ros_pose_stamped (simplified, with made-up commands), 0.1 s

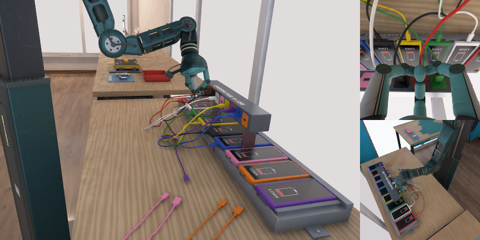R 419 -255 139, 33 -20 -92, 82 53 19, 17, tips 0 -12 135, 15 8 137, 19 -11 117. Base. Camera -324 -898 412, 65 67 -36, 73 -69 4
pose: {position: {x: 0.4190, y: -0.2549, z: 0.1389}, orientation: {x: 0.483, y: 0.853, z: -0.004, w: 0.198}}
gripper: {position: 0.0173}
thumb: {thumb_x: 0.0000, thumb_y: -0.0118, thumb_z: 0.1354}
index: {index_x: 0.0146, index_y: 0.0084, index_z: 0.1368}
middle: {middle_x: 0.0193, middle_y: -0.0111, middle_z: 0.1166}
base: {forward: 0.0000, left: 0.0000, turn_left: 0.000}

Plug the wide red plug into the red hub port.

pose: {position: {x: 0.4191, y: -0.2550, z: 0.1387}, orientation: {x: 0.487, y: 0.850, z: -0.004, w: 0.201}}
gripper: {position: 0.0178}
thumb: {thumb_x: 0.0000, thumb_y: 0.0101, thumb_z: 0.1160}
index: {index_x: -0.0169, index_y: -0.0098, index_z: 0.1039}
middle: {middle_x: 0.0192, middle_y: -0.0109, middle_z: 0.1172}
base: {forward: 0.0002, left: 0.0000, turn_left: 0.000}
